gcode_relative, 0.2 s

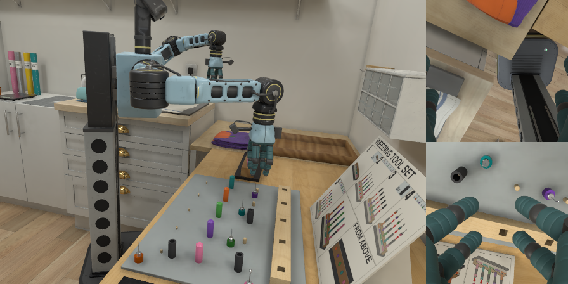R 378 -496 151, 0 1 -100, 18 98 1, 31, tips 18 -23 131, 19 24 132, -19 23 131, -19 -23 131. L 393 224 299, 0 0 -100, 0 -100 0, 112, tips 19 66 131, 19 -66 131, -19 -66 131, -19 66 131. Base. Camera 66 -1250 466, 22 93 -29, 98 -21 6

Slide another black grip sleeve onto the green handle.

T1 G91 G1 X-19.4 Y-47.5 Z-12.9 A-0.1 B0.2 C-0.4 S31.0
T2 G91 G1 X0.0 Y-0.3 Z0.0
